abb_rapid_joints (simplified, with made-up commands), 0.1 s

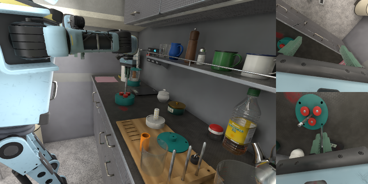R joints 105 3 -97 54 97 -87 38, 569 -18 172, -1 0 -100, -22 98 0, 7. L joints 117 48 -83 131 -70 97 -95, 310 180 288, 0 0 -100, 0 100 0, 110. Torso joints 500. Base. Camera -45 -810 402, 64 70 -32, 75 -66 8
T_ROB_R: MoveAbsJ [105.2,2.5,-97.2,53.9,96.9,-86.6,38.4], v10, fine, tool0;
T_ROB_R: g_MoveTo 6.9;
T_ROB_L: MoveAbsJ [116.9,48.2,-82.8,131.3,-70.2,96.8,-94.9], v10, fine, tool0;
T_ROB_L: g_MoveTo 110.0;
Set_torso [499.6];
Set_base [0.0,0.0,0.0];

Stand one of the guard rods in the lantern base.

T_ROB_R: MoveAbsJ [104.9,2.4,-97.3,53.5,96.7,-86.4,38.1], v20, fine, tool0;
T_ROB_R: g_MoveTo 0.0;
Set_base [0.1,0.0,0.0];
